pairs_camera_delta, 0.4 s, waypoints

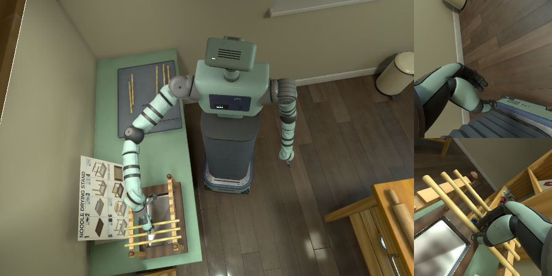R -258 406 1220, 8 41 91, 23 88 -42, 7, tips 14 27 105, 18 47 106, 3 46 105. L 506 125 1827, -34 39 85, -65 55 -51, 30, tips 13 -18 104, 17 -61 105, 3 -60 105. Base. Camera 2300, -6 -41 -91

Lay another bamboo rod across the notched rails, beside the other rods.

R: position x=+0 y=-1 z=-1 grip=+5 thumb thumb_x=+0 thumb_y=-3 thumb_z=+0 index index_x=+0 index_y=+3 index_z=+0 middle middle_x=+0 middle_y=+4 middle_z=+0 | L: position x=+0 y=+0 z=+0 grip=-1 thumb thumb_x=+0 thumb_y=+0 thumb_z=+0 | base forward=+0 left=+0 turn_left=+0.0
